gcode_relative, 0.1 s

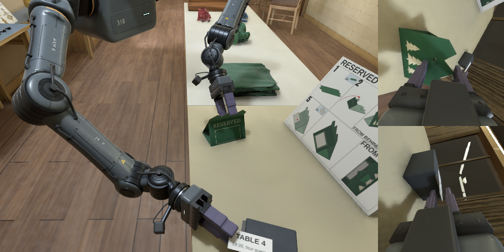R 703 -414 76, 99 -12 0, 0 0 100, 24. L 522 -47 101, 59 -45 -67, 54 -40 74, 67. Base. Camera 760 -682 580, -41 66 -63, 84 54 2

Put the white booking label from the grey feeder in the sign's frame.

T1 G91 G1 X0.0 Y0.0 Z0.0 A0.0 B0.0 C0.0 S0.0
T2 G91 G1 X0.0 Y0.0 Z0.0 A0.0 B0.0 C0.0 S66.0
